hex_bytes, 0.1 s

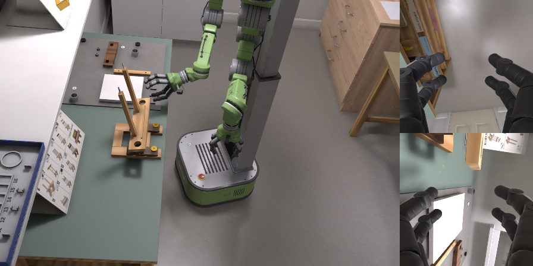R -85 1445 1488, -89 36 -28, -34 -93 -11, 78, tips 18 -47 146, 18 47 147, -18 47 147, -18 -47 147. L 238 1376 1103, 0 100 1, 98 0 -19, 59, tips 19 38 146, 18 -38 146, -18 -38 146, -18 38 146. Base. Camera 1579, 7 76 65, 100 -10 0

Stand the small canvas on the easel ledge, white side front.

80080080080080080061480080080080080080080080080080080080080080080080080080086480080080080080080080080080080080080080682A74E
